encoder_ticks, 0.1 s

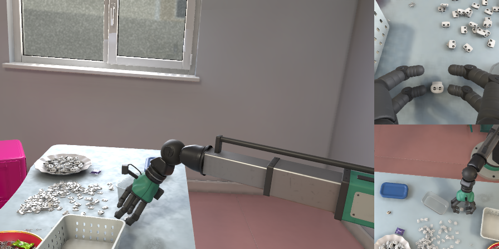R joints -63 145 150 18 -61 55, 398 827 16, -2 56 -83, 100 4 0, 35, tips 18 -26 131, 18 25 130, -18 25 130, -18 -25 130. Torso joints 590. Camera -535 697 553, 97 -4 -26, -2 -100 8
1333,145,150,2258,1357,2678,35,18,-26,131,18,25,130,-18,25,130,-18,-25,130,590

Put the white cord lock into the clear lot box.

1330,148,153,2241,1337,2690,23,18,-19,131,18,21,130,-18,21,130,-18,-21,130,590
